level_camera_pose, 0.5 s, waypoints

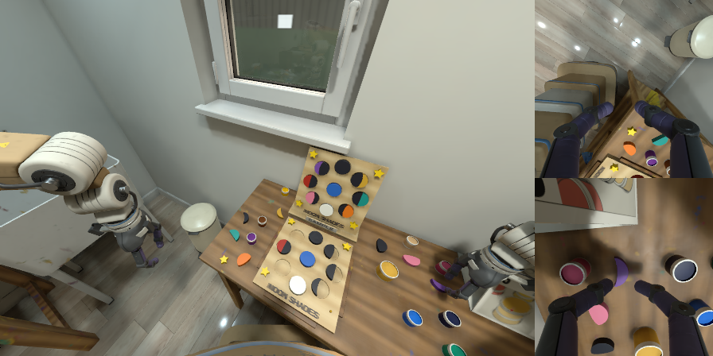R 521 569 163, -1 100 -1, -58 -1 -81, 26, tips 0 -22 146, 0 21 146. L -299 474 212, 0 100 0, -12 0 99, 27, tips 0 22 146, 0 -21 147. Base. Camera 621, 0 69 73, 100 0 0
R630642291499600499442499419026t500500500i500500500 L425619303500600500488500599027t500500500i500500500 B500500500

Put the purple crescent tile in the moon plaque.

R631644291500600500441500419027t500499499 Li500499501
